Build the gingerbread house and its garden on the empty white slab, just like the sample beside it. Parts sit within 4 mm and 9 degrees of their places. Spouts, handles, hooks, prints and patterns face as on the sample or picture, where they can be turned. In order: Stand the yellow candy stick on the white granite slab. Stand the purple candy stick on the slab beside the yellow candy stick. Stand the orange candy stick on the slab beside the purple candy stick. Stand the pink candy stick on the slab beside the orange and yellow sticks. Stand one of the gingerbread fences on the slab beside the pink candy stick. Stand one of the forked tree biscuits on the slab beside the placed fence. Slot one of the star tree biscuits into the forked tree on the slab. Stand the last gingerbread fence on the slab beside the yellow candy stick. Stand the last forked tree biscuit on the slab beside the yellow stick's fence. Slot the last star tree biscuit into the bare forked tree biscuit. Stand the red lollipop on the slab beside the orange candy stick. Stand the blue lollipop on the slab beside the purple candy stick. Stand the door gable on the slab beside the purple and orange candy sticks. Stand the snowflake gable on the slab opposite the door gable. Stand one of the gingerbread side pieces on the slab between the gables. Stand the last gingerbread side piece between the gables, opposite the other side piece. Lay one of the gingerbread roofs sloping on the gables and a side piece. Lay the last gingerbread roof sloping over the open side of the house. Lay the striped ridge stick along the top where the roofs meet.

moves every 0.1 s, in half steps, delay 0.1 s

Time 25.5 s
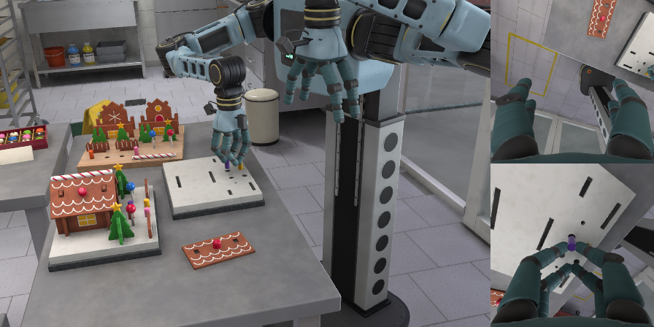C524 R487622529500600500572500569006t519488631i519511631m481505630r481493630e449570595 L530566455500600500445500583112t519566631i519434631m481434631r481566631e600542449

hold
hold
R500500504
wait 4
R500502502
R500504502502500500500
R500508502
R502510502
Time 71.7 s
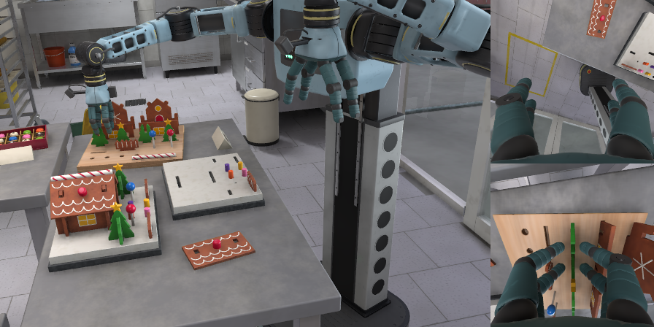C524 R390623594500600500491500600019t519482631i519518631m481519631r481481631e450556640 L530566455500600500445500583112t519566631i519434631m481434631r481566631e600542449

R502522502t500504500i500496500m500496500r500504500
Rt500504500i500496500m500496500r500504500
R502502502t500504500i500496500m500496500r500504500
Rt500504500i500496500m500496500r500504500
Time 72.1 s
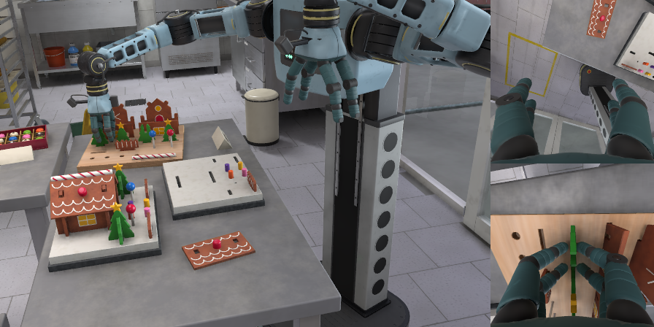C524 R390629594500600500490500600009t518487631i519513631m481514631r481486631e450558639 L530566455500600500445500583112t519566631i519434631m481434631r481566631e600542449

Rt500504500i500496500m500496500r500504500
Rt500501500i500501500m500496500r500504500
Rt500499500i500501500m500496500r500504500
Rm500496501r500504501
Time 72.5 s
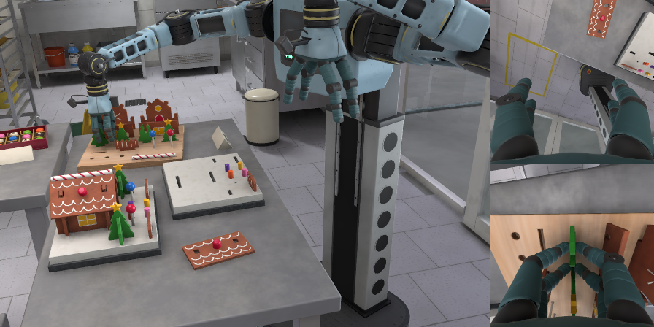C524 R390629594500600500491500600004t518491631i519511631m481510631r481491631e450558639 L530566455500600500445500583112t519566631i519434631m481434631r481566631e600542449

R502492500m500496500r500504500
R502486500t500503499i500495499m500497499r500503499
R502474500t500509497i500488495m500490495r500510494
R502464500t500503500i500497500m500497500r500503500
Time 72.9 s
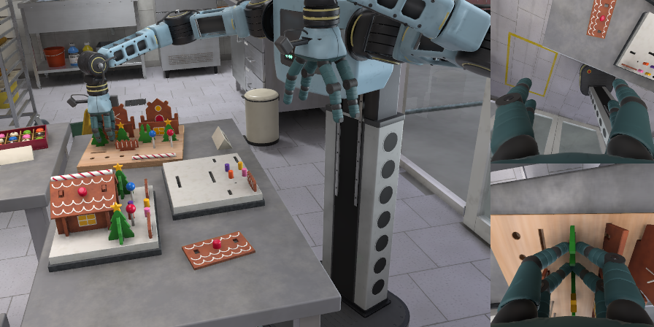C524 R390628593500600500491500600005t518490631i519511631m481507631r481493632e450558639 L530566455500600500445500583112t519566631i519434631m481434631r481566631e600542449

R506446496500492500500t500503498i500494497m500493497r500508497
R514432490500480500500t500508496i500486494m500485493r500515493
R532420474500468500500t500511494i500480490m500480489r500520489
R554416455500460500500i500481491e502472510
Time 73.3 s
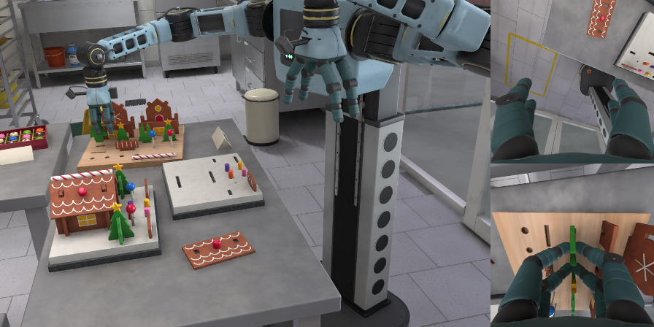C524 R390621593500600500487500599002t518492630i519510631m481506631r481495631e450556641 L530566455500600500445500583112t519566631i519434631m481434631r481566631e600542449

R573422435500454500500t500511495e500474504
R589434423502452498500e498476498
R597452415502450498500
R601464411500450498500
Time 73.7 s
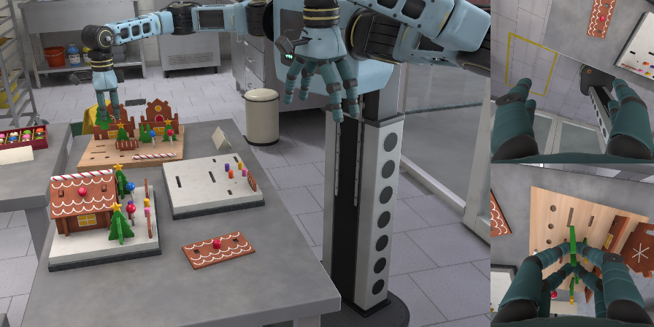C524 R400608584499600500464500593001t518492630i519509631m481506631r481495631e450551642 L530566455500600500445500583112t519566631i519434631m481434631r481566631e600542449

R605476409500450498500
R607482407500450498500
R607490407500452498500
R607494405500452498500
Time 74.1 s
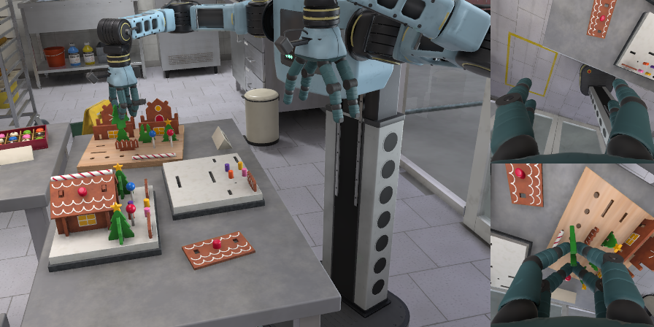C524 R416603570499600501440499580001t518492630i519509631m481506631r481495631e449550639 L530566455500600500445500583112t519566631i519434631m481434631r481566631e600542449

R607500407498452498500
R607504407498450498500
R605506409498450498500
R605508409500450498500e483498414
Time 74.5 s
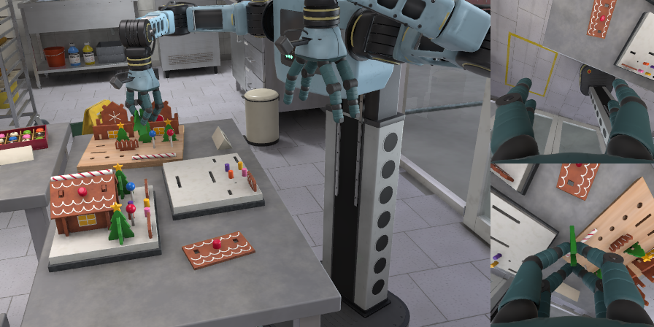C524 R433603554499600501420499561001t518492630i519509631m481506631r481495631e446551630 L530566455500600500445500583112t519566631i519434631m481434631r481566631e600542449

R605512409500450498500
R605514409500450500500
R603518409498452500500
R603520409498452498500
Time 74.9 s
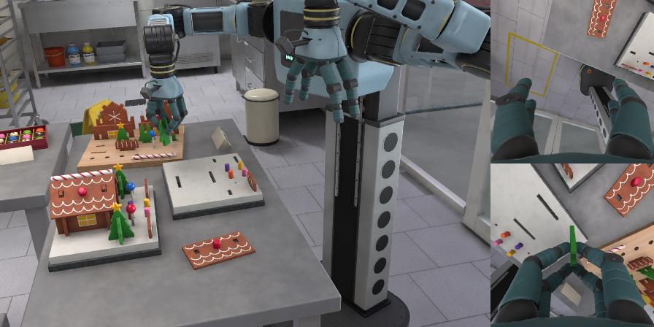C524 R450605539500600501407499536001t518492630i519509631m481506631r481495631e444551615 L530566455500600500445500583112t519566631i519434631m481434631r481566631e599543449

R603524411498452498500
R603526411498450498500
R603532411498450500500
R599536413498452500500
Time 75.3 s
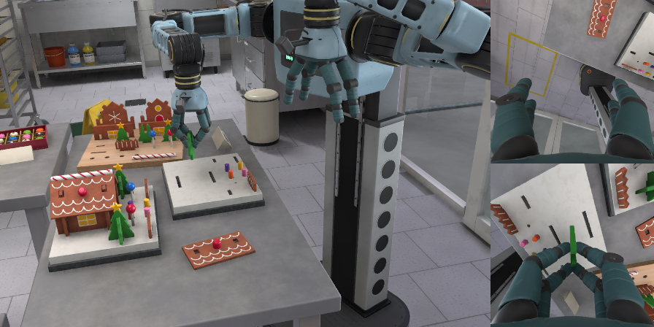C524 R466608524500600501400500509001t518492630i519509631m481506631r481495631e445553597 L530566455500600500445500583112t519566631i519434631m481434631r481566631e599543449

R589542423498456500500
R577546435498460498500
R554544457498470498500
R530540476
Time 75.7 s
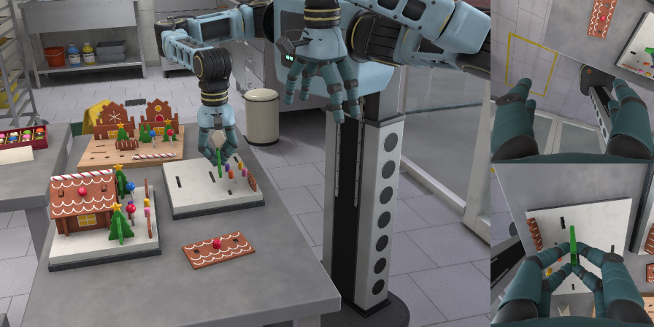C524 R481615511499600501401500484001t518492630i519509631m481506631r481495631e451556581 L530566455500600500445500583112t519566631i519434631m481434631r481566631e599543449

R512530492498492500500
R502520498
hold
hold
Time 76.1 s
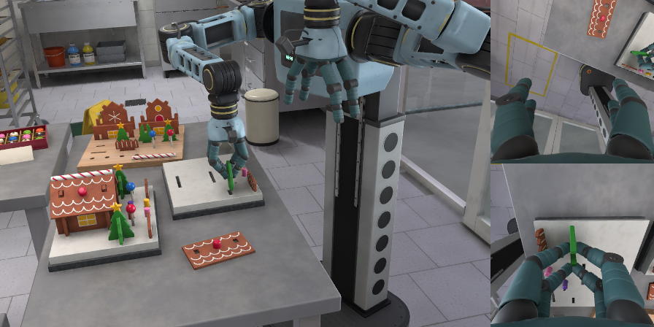C524 R485620507500600501403500476001t518492630i519509631m481506631r481495631e454559577 L530566455500600500445500583112t519566631i519434631m481434631r481566631e599543449

hold
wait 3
R500500506
hold
Ri500481490
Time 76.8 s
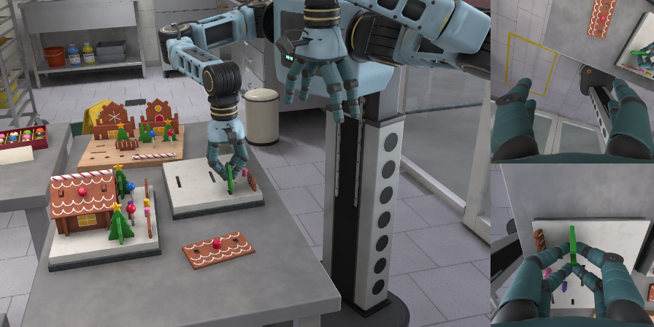C524 R485621507500600500403500476001t518492630i519509631m481506631r481495631e454559577 L530566455500600500445500583112t519566631i519434631m481434631r481566631e599543449

hold
hold
R500500504500500502500
R500502504498502504500
R500506504498502506500
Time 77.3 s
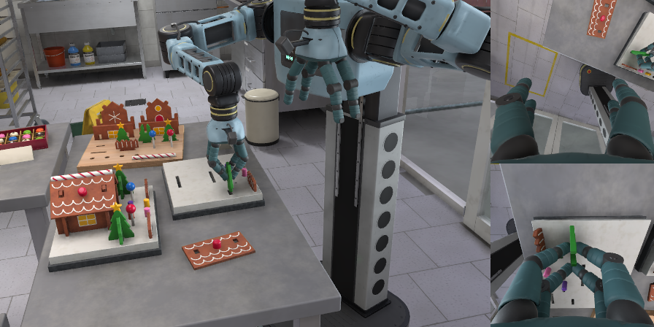C524 R485621508499600500403499476001t518492630i519509631m481506631r481495631e454559577 L530566455500600500445500583112t519566631i519434631m481434631r481566631e599543449

R500508504
R500510504
R502510504
R502512502
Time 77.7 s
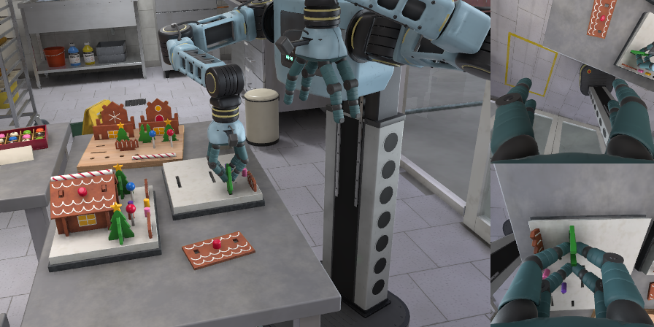C524 R485623508497600500403497477001t518492630i519509631m481506631r481495631e454559577 L530566455500600500445500583112t519566631i519434631m481434631r481566631e599543449

R500512502
R500512502
R500512504
R500512504
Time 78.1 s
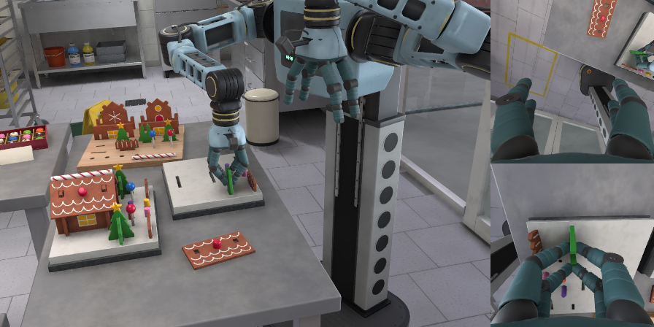C524 R485625508497600500403497477001t518492630i519509631m481506631r481495631e454560577 L530566455500600500445500583112t519566631i519434631m481434631r481566631e599543449

R500510502
R500508502
hold
hold
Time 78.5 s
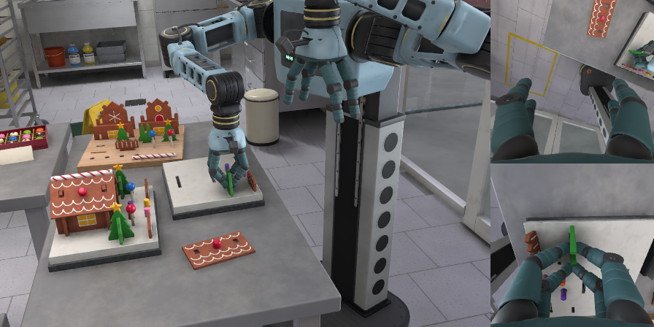C524 R485627508497600500403497477001t518492630i519509631m481506631r481495631e454561577 L530566455500600500445500583112t519566631i519434631m481434631r481566631e599543449

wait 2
Rt500505498i500490495m500490495r500510495
Rt500501500i500500501m500501500r500501500
Rt500498500i500502500m500502500r500498500
Rt500496500i500504500m500504500r500496500
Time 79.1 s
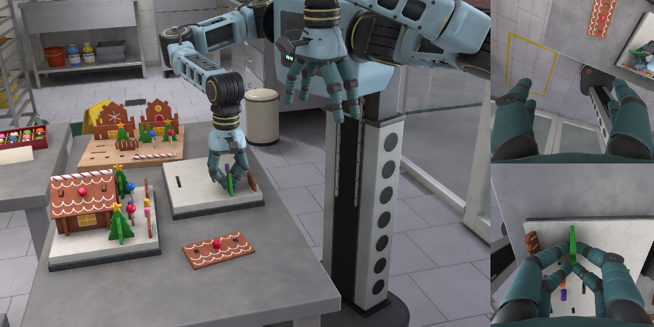C524 R485627508497600500403497477003t518491631i519511631m481507631r481494632e454561577 L530566455500600500445500583112t519566631i519434631m481434631r481566631e599543449

Rt500489500i500510499m500512499r500487499
Rt500487501i500513500m500513500r500486500
Rt500492501i500508500
Rt500497500i500503500r500494500
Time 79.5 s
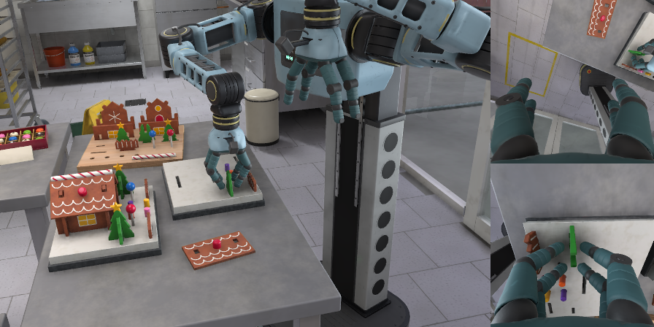C524 R485627508497600500403497477025t518480631i519521631m481518631r481482631e454561577 L530566455500600500445500583112t519566631i519434631m481434631r481566631e599543449

hold
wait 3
R500496502
R500492502
R500482502
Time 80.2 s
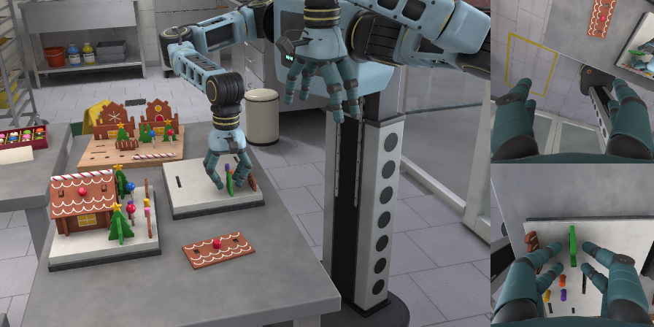C524 R485627508497600500403497477027t518478631i519522631m481521631r481478631e454561577 L530566455500600500445500583112t519566631i519434631m481434631r481566631e599543449

R502472504
R502456504
R502442504
R496434510500506500500
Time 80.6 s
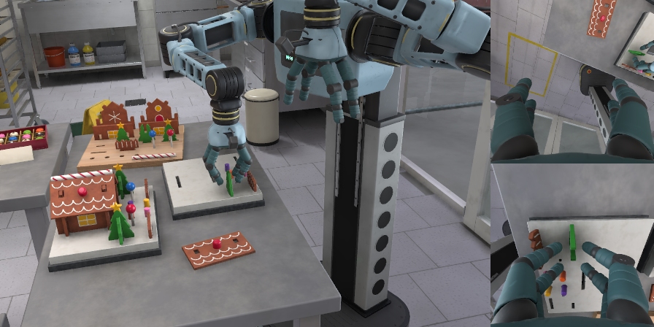C524 R485623508497600500403497477027t518478631i519522631m481521631r481478631e454559577 L530566455500600500445500583112t519566631i519434631m481434631r481566631e599543449

R484434522500516500500
R468442542500528500500
R449450562500538500500
R435460579498544498500
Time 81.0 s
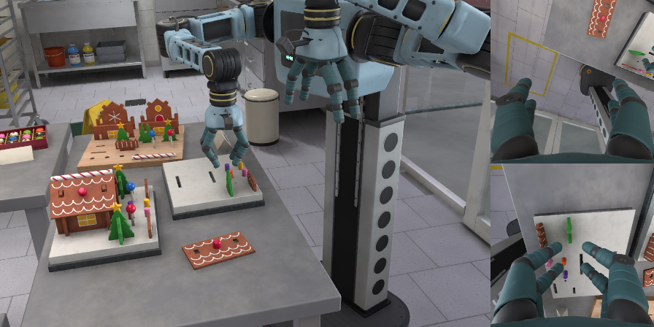C524 R483613510497600499401497483027t518478631i519522631m481521631r481478631e452555580 L530566455500600500445500583112t519566631i519434631m481434631r481566631e599543449

R425466587500548498500
R421474591500550500500
R421478591500550500500
R421482591500550500500
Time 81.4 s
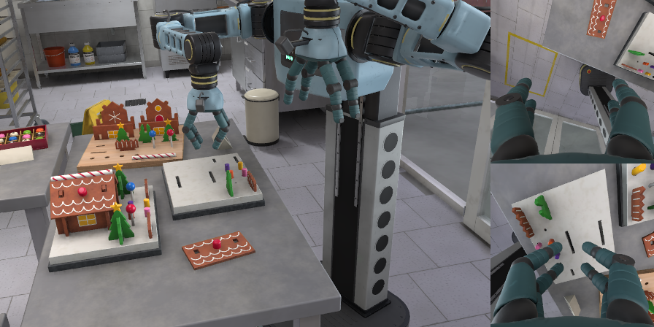C524 R472607523498600499400498509027t518478631i519522631m481521631r481478631e446552595 L530566455500600500445500583112t519566631i519434631m481434631r481566631e599543449

R419486593500550498500
R419488593500548498500
R419490595500548498500
R421492593502548500500
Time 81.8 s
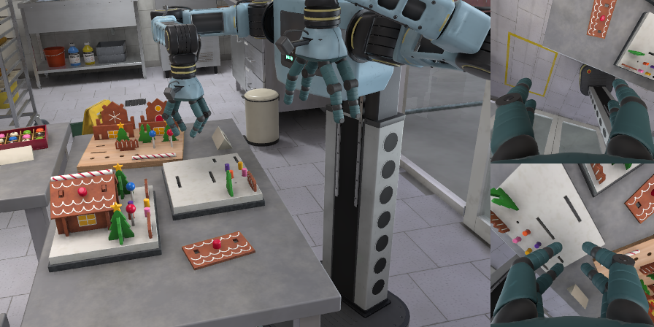C524 R459604537498600499407499536027t518478631i519522631m481521631r481478631e443552613 L530566455500600500445500583112t519566631i519434631m481434631r481566631e599543449

R421494593502548500500
R421496593502550500500
R419496593500550500500
R419498593500550500500
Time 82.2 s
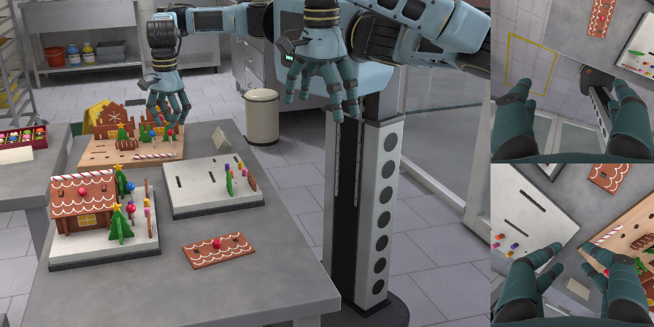C524 R446603552499600499420499559027t518478631i519522631m481521631r481478631e446551629 L530566455500600500445500583112t519566631i519434631m481434631r481566631e599543449

R421500591500548500500
R421502591500548500500
R421502591502548500500
R421504591502548500500
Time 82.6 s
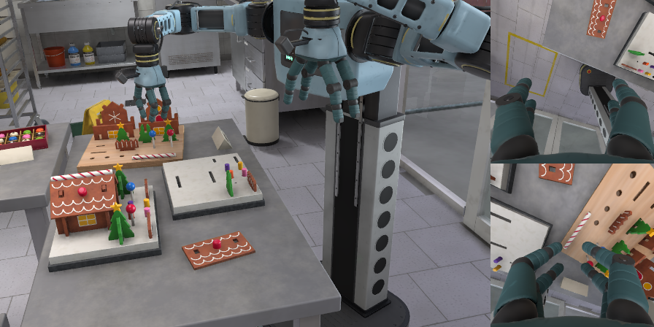C524 R432603567499600499439500579027t518478631i519522631m481521631r481478631e450552642 L530566455500600500445500583112t519566631i519434631m481434631r481566631e599543449

R421506591502548500500
R421510591500548500500
R421514591500548500500
R429520585500546500500
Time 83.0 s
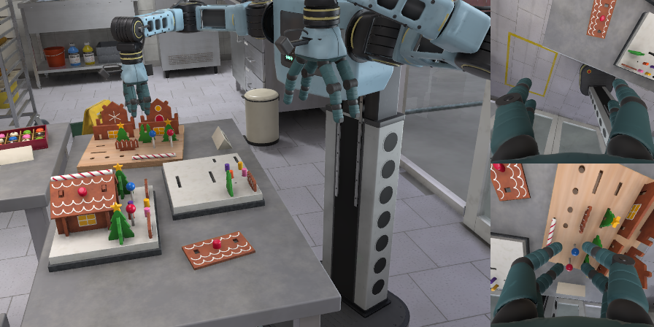C524 R419604581500600500463500593027t518478631i519522631m481521631r481478631e455552650 L530566455500600500445500583112t519566631i519434631m481434631r481566631e599543449

R439528573502542500500
R455532554502532502500
R472532532502520502500e500500502
R488528514500510502500e500500500
